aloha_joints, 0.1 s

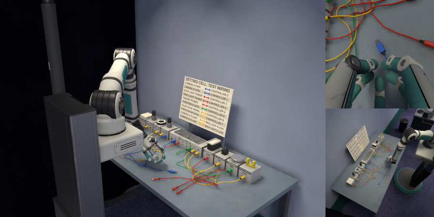R joints -44 63 108 -68 46 -12, 459 160 891, 35 -59 -73, -38 63 -68, 20, tips 0 -19 147, 17 -6 146, 11 15 146, -11 14 146, -18 -6 147. Torso joints 878. Base. Camera -479 -1040 1748, 58 74 -34, 78 -62 0
[-0.777, 1.103, 1.883, -1.186, 0.798, -0.210, 0.13, 0.000, -0.019, 0.147, 0.017, -0.006, 0.146, 0.011, 0.015, 0.146, -0.011, 0.014, 0.146, -0.018, -0.006, 0.147, 0.878, 0.000, 0.000, 0.000]

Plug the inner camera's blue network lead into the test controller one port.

[-0.713, 1.165, 1.867, -1.288, 0.775, -0.154, 0.15, 0.000, -0.021, 0.147, 0.019, -0.007, 0.147, 0.011, 0.016, 0.147, -0.011, 0.016, 0.147, -0.020, -0.006, 0.147, 0.878, 0.000, 0.000, 0.000]
